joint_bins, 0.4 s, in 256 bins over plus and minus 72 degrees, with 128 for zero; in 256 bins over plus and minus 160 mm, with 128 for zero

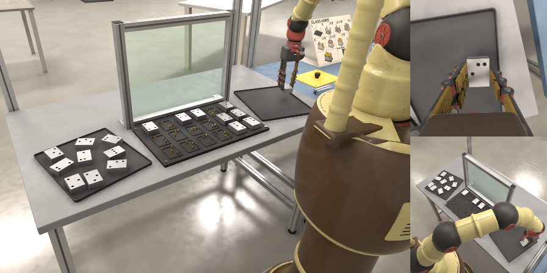R joints 12 42 30 72 0 36 -8, 674 -133 73, -1 0 -100, -6 -100 0, 41. Torso joints 358. Base. Camera -526 680 648, 80 -28 -54, -31 -95 4

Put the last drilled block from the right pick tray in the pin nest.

117 118 133 139 129 122 133 61 128 128 128 128
